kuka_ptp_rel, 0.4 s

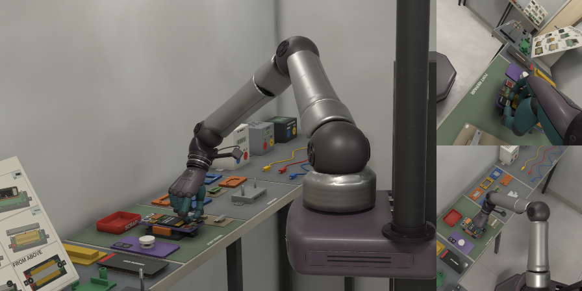R joints 72 66 35 74 3 68 -122, 431 -316 26, 2 6 -100, 34 94 6, 5, tips 18 32 107, 19 60 108, 7 44 67, -10 41 60, -21 41 54. Torso joints 700. Camera 44 1336 638, 18 -95 -24, -98 -17 -4

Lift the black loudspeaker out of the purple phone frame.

PTP_REL {A1 0.17, A2 -0.64, A3 0.18, A4 0.35, A5 0.13, A6 0.24, A7 0.19}
GRIP(0.0)
SET_thumb({thumb_x 0.5, thumb_y 3.9, thumb_z -2.3})
SET_index({index_x 0.5, index_y -2.8, index_z -1.2})
SET_middle({middle_x 0.0, middle_y 0.5, middle_z -1.0})
SET_ring({ring_x 0.1, ring_y 0.8, ring_z -1.5})
SET_little({little_x 0.7, little_y 0.0, little_z -1.0})
